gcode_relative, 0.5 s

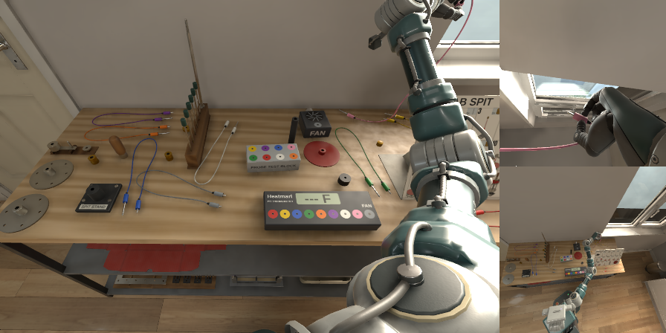R 415 -802 433, -51 -82 -26, 71 -57 42, 1, tips 19 34 106, 19 56 107, 7 45 62, -10 43 55, -22 42 51. Base. Camera 120 -46 594, 57 -33 -76, -51 -86 0

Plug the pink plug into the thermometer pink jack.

G91 G1 X27.7 Y16.4 Z46.0 A3.9 B-2.8 C9.1 S0.0
